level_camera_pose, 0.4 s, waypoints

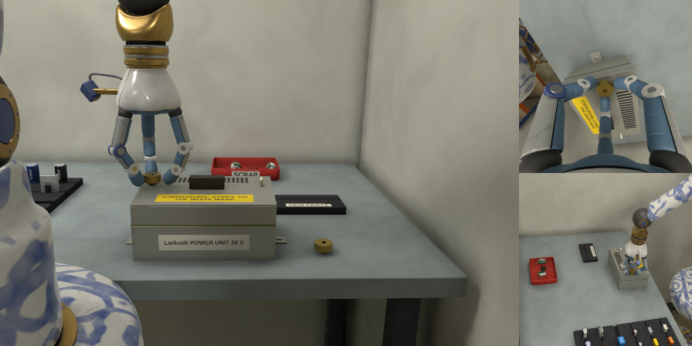R -152 173 623, 1 100 0, 67 0 74, 31, tips 0 -24 147, 20 12 147, -21 11 147. Base. Camera 274, 0 26 96, 100 -2 0
R462543406501600500567500574031t500500500i500500500m500500500 B500500500

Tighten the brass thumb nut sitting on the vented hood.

R462543406500600500480500598031i500500501m499499500
